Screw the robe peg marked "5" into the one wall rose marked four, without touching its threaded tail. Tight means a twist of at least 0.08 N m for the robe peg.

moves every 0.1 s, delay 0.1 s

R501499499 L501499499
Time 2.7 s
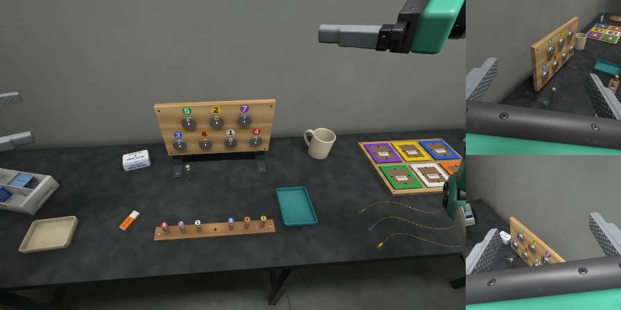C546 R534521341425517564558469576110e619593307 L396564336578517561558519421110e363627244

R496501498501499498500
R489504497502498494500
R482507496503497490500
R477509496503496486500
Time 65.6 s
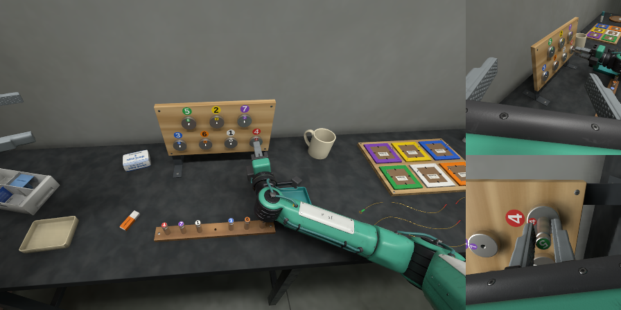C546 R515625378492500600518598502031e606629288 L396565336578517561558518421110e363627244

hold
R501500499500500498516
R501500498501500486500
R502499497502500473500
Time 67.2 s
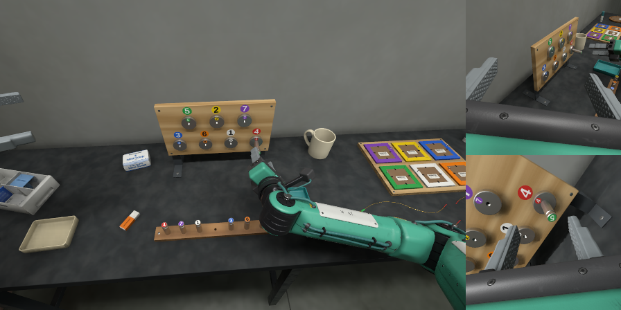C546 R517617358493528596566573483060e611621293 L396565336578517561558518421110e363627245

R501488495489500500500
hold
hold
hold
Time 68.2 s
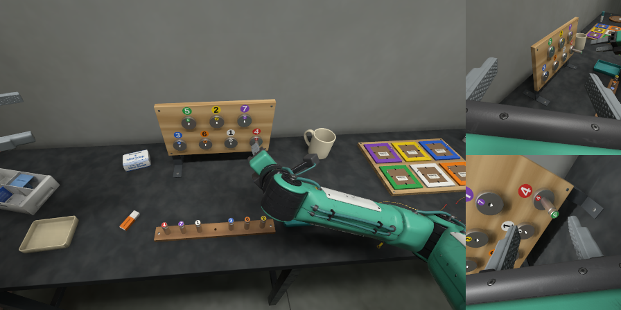C546 R517613357493541591567570474060e609618298 L396564336578517561558518421110e363627245

done
